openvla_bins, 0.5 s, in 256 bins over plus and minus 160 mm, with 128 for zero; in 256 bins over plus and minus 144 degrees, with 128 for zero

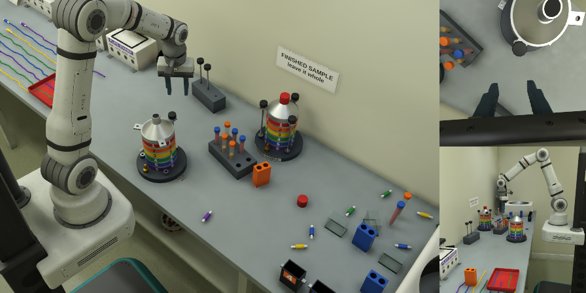R -138 -183 1496, -1 69 73, -100 -4 3, 44. Base. Camera 1203, 0 -69 -72

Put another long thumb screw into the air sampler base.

156 71 175 128 106 104 102 128 128 128
